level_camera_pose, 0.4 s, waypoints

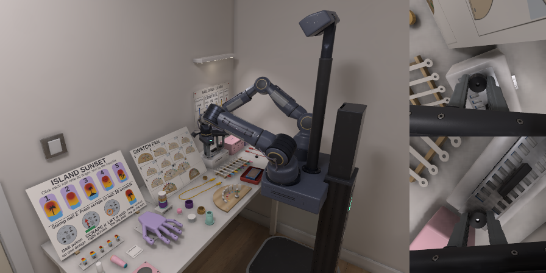R 80 705 1584, 0 100 0, -99 0 -14, 26. L -10 705 1466, 0 100 0, -44 0 90, 26. Base. Camera 1595, -1 37 93, 100 3 0
R520676646500600500401500486026 L497676617500600500456500590026 B500500500

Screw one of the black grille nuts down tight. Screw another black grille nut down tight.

R520676646500600500401500486044 L498676617500600500456500590044
